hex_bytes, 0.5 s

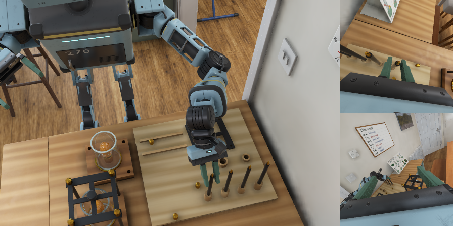R -396 685 588, 77 7 -63, -63 20 -75, 110. L 121 979 461, 18 78 -60, -96 0 -29, 24. Base. Camera 1134, -1 81 59, 100 1 0

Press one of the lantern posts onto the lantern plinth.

8008008008008008000007FA7FB80D7EB7FB7EFFD3800800800
